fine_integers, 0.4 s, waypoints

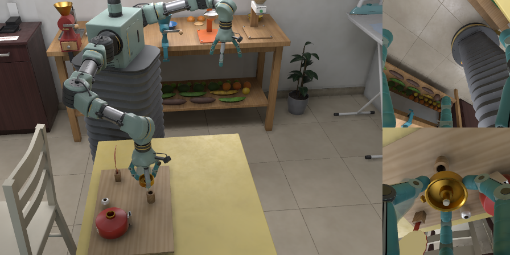R 379 -635 135, 0 0 -100, -53 -85 0, 51, tips 0 -33 146, 29 16 146, -29 17 146. L 537 83 336, 0 0 -100, 0 -100 0, 142, tips 0 82 147, 71 -41 147, -71 -41 147. Base. Camera 822 -1618 1107, -21 79 -57, 97 25 -1
37881,-63494,13469,-30189,8609,11,5065,0,-3290,14582,2905,1619,14588,-2933,1685,14585,53699,8296,33611,-31404,-4,34,14210,0,8201,14656,7110,-4105,14652,-7110,-4105,14652,0,0,0

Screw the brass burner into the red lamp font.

31153,-75282,17106,-31386,1205,11,3600,0,-903,13638,-169,-86,13031,141,-36,13035,53684,8239,33620,-31412,-6,16,14210,0,8202,14656,7110,-4105,14653,-7110,-4105,14652,1,3,1
